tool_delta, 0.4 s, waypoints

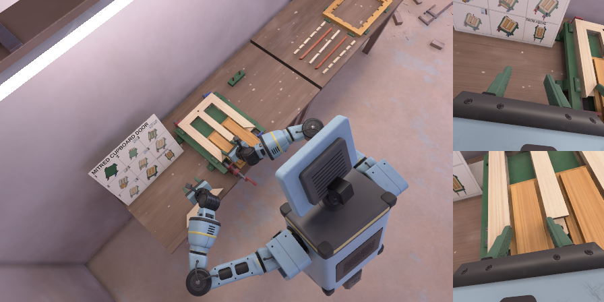R -39 1443 588, -55 67 50, 67 -1 74, 64. L -217 1355 361, -50 67 54, 73 0 68, 62. Base. Camera 2360, -3 93 37, 100 3 0

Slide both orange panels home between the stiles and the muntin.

R496512454500486500538 L500500500
